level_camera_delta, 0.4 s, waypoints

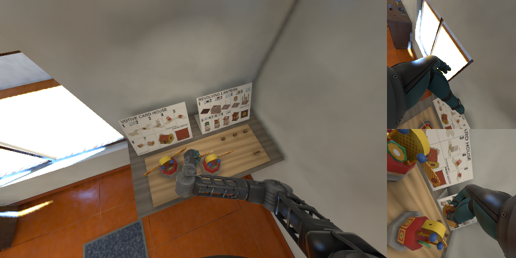R 25 693 179, 59 76 27, -45 2 89, 0, tips 15 39 124, 23 53 126, 6 54 125, -10 42 56. L -378 147 129, 22 54 81, 95 -31 -6, 96, tips 15 12 123, 21 -106 124, 4 -106 125, -13 -107 122. Base. Head -9 63. Camera 927, 0 89 45, 100 0 0

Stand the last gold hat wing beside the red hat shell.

R449547461512511476500t501511496i499494498m499494498r500500501 L500500500500500500500 B500500500 E500500
